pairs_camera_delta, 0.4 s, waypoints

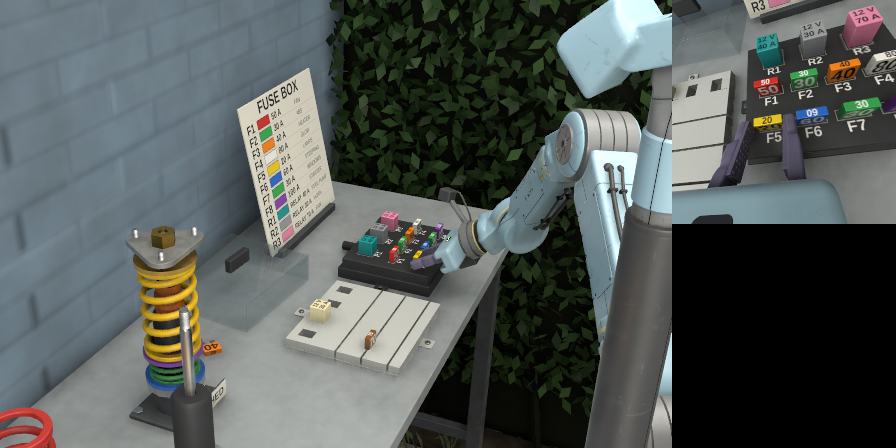R 166 57 1611, -80 29 53, 40 -39 83, 35. Base. Camera 819, 1 -90 -44

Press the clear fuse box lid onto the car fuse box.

position x=+5 y=-1 z=-2 | base forward=+0 left=+0 turn_left=+0.0
